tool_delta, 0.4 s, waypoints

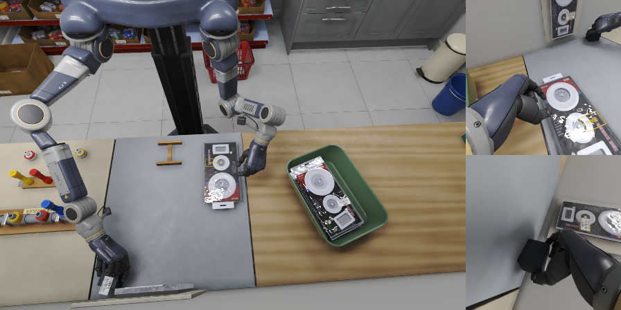R -371 907 23, -16 57 -80, 98 0 -19, 44, tips 15 7 124, 15 87 125, 6 44 74, -10 40 66, -21 39 60. L 41 864 382, -47 88 -2, -5 0 100, 9, tips 15 -30 124, 16 -64 125, 6 -44 74, -10 -40 66, -21 -39 59. Base. Camera 951, 2 89 45, 100 -2 0

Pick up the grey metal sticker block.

R500500500500500500495t500501500i500492500m500500500r500500500l501500500 L500500500500500500501t500500500i500500500m500500500r500500500l500500500 B500500500
